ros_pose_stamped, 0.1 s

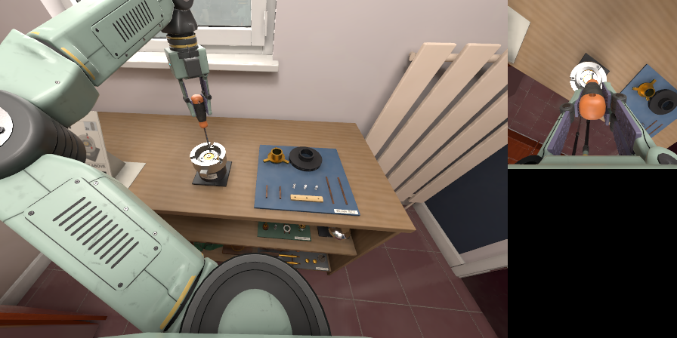R 701 168 270, 0 0 -100, 53 -85 -1, 31. Base. Camera 235 1 521, 67 1 -74, 1 -100 0
pose: {position: {x: 0.7006, y: 0.1677, z: 0.2704}, orientation: {x: -0.962, y: -0.274, z: 0.001, w: 0.002}}
gripper: {position: 0.0309}
base: {forward: 0.0000, left: 0.0000, turn_left: 0.000}

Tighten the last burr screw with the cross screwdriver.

pose: {position: {x: 0.7016, y: 0.1667, z: 0.2704}, orientation: {x: -0.858, y: -0.514, z: -0.003, w: 0.001}}
gripper: {position: 0.0215}
base: {forward: -0.0001, left: 0.0000, turn_left: 0.000}
